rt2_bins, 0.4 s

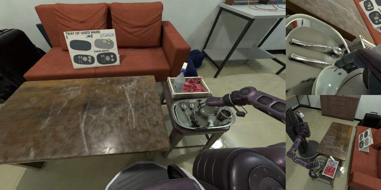R 280 -508 44, 0 0 -100, 79 61 0, 73, tips 13 -7 104, 17 77 105, 3 80 105, -11 82 102, -24 77 91. Base. Head -24 49. Camera 121 -34 571, 60 -27 -75, -41 -91 0

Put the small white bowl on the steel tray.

0 128 128 128 128 128 128 8 130 105 124 129 139 128 128 138 129 127 134 128 127 133 126 128 128 128 128 128
